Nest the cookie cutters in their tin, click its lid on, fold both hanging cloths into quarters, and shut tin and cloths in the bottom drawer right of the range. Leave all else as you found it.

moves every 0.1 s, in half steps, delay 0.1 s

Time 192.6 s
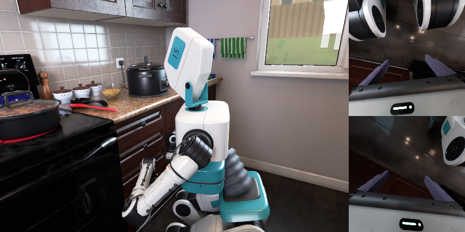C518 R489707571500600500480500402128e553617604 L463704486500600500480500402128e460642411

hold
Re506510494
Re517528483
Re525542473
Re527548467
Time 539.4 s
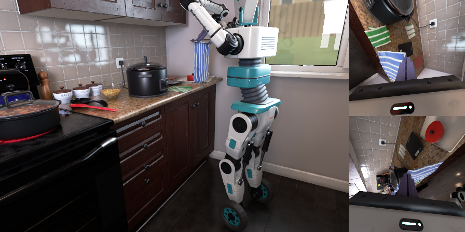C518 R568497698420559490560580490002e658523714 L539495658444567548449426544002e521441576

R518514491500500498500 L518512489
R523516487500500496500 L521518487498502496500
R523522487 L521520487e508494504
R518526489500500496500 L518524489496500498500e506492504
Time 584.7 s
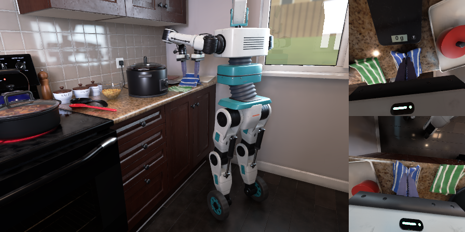C518 R541559688492599506442500419003e615507711 L519559703508600494558500581003e491483636

R498462494e496462500 L498460494498498500500
R498466488498500500500e498456502 L496464488
R497470484496500502500e498470498 L495470484498498502500e498490496
R493478478496498504500 L491476478496498504500e496488488
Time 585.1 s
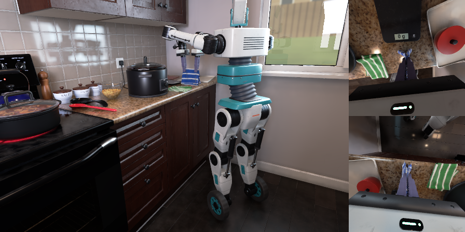C518 R540549686491599505442499418003e614498711 L519549701508599493557501582003e490478634

R489482474494498504500 L489482474494498504500
R487488467492498504500 L487486467494500504500
R485494463492498504500 L483494461492500504500
R484498459492498506500 L482498457490498506500
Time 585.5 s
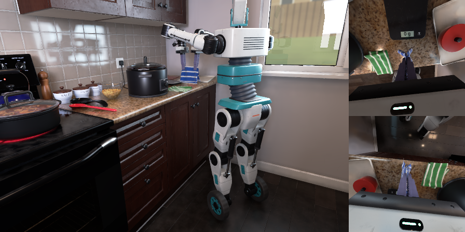C518 R538546680488599500444494417003e612498709 L516545695505599489556506582003e489476630

R484500457492498506500 L482500455490498506500
R484502455492498506500 L482500453492498506500
R482502455490498506500 L482502455492498506500
R484500459490498506500 L484502459490498506500
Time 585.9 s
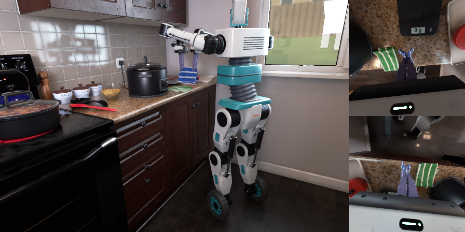C518 R534546670484599494445486417003e608500707 L512545685501599483555514583003e486476625

R487500465492500506500 L485500465492498504500
R489500474494500506500 L489500474494500504500
R493500482 L493500482496500504500e498494492
R496500492 L496500492e502492498
